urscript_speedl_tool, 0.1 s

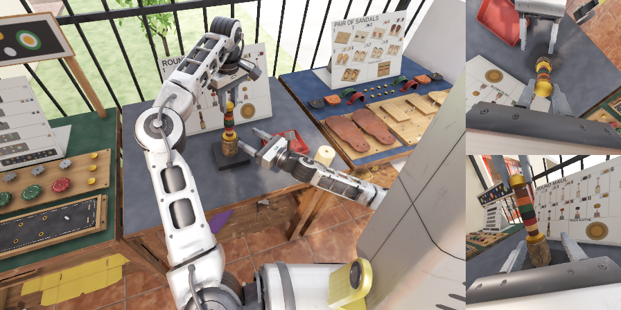R 47 546 521, -76 1 65, 65 0 76, 68. L -18 427 543, 0 100 0, -73 0 -69, 33. Base. Camera 666, -1 77 63, 100 1 0

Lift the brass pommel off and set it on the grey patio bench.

speedl(in_tool([0.000, 0.000, 0.000, 0.00, 0.00, 0.00]), a=5) # right
rq_move(97) # right
speedl(in_tool([0.000, 0.000, 0.000, 0.00, 0.00, -1.69]), a=5) # left
rq_move(255) # left
set_base([0.000, 0.000, 0.00])
